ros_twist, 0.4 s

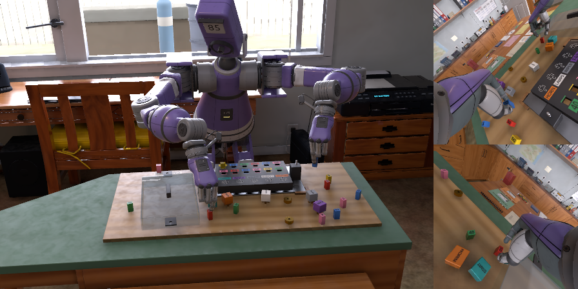R 716 -110 916, -1 0 -100, 97 25 -1, 15, tips 15 25 125, 15 68 126, 7 43 74, -10 40 66. L 575 237 972, 0 0 -100, -93 36 0, 1, tips 15 -33 124, 16 -56 125, 6 -44 67, -10 -41 59. Base. Camera 1890 -152 1633, -91 5 -41, 7 100 -2

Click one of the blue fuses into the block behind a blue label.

right_twist: {linear: {x: 0.001, y: 0.000, z: 0.000}, angular: {x: 0.00, y: 0.00, z: 0.00}}
right_gripper: {position: 0.015}
right_thumb: {thumb_x: 0.000, thumb_y: 0.000, thumb_z: 0.000}
right_index: {index_x: 0.000, index_y: 0.000, index_z: 0.000}
right_middle: {middle_x: 0.000, middle_y: 0.000, middle_z: 0.000}
right_ring: {ring_x: 0.000, ring_y: 0.000, ring_z: 0.000}
left_twist: {linear: {x: -0.078, y: -0.211, z: -0.005}, angular: {x: 0.00, y: 0.00, z: 0.37}}
left_gripper: {position: 0.000}
left_thumb: {thumb_x: 0.000, thumb_y: 0.000, thumb_z: 0.000}
left_index: {index_x: 0.000, index_y: 0.000, index_z: 0.000}
left_middle: {middle_x: 0.000, middle_y: 0.000, middle_z: -0.006}
left_ring: {ring_x: 0.000, ring_y: -0.002, ring_z: -0.004}
cmd_vel: {linear: {x: 0.000, y: 0.000}, angular: {z: 0.000}}
